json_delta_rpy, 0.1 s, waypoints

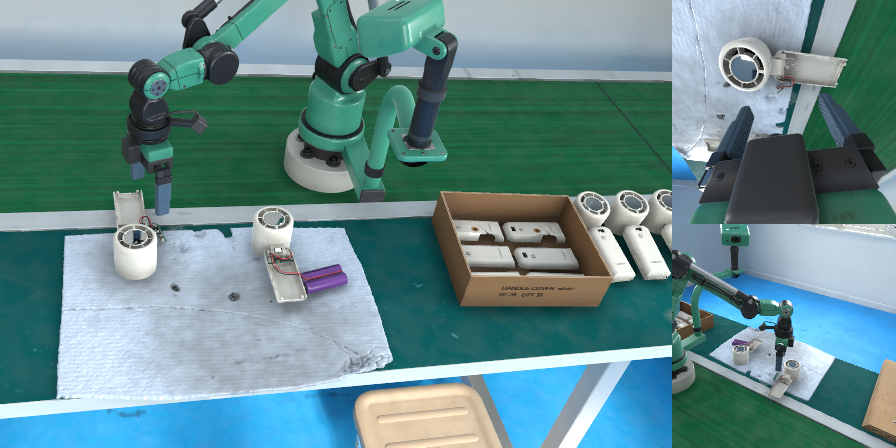R 310 179 107, 0 0 -100, 35 -94 0, 76. Camera 348 1060 833, -26 -71 -65, -96 22 15

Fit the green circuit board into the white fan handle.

{"arm": {"position": {"x": -5.4, "y": 2.3, "z": -7.6}, "rotation": {"roll": -3.0, "pitch": -6.6, "yaw": -13.0}, "grip": 0.47}}
